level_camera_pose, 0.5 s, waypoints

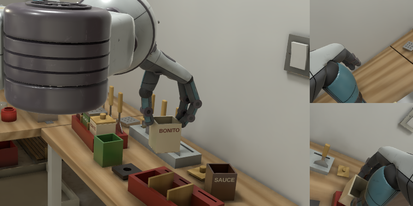R 48 333 1009, 0 100 1, 96 -1 29, 54, tips 23 20 154, 31 94 156, 5 94 155. L -354 251 1608, 0 100 0, -90 0 -44, 119, tips 21 14 152, 30 -130 154, 6 -130 154. Base. Camera 516, 2 29 96, 100 -7 0
R512583502500600501596499529054t500500500i500500500m500500500 L411563652500600500410500456119t500500500i500500500m500500500 B500500500

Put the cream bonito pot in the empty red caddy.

R519582486500600501595500470040t500509499i500496499m500496499
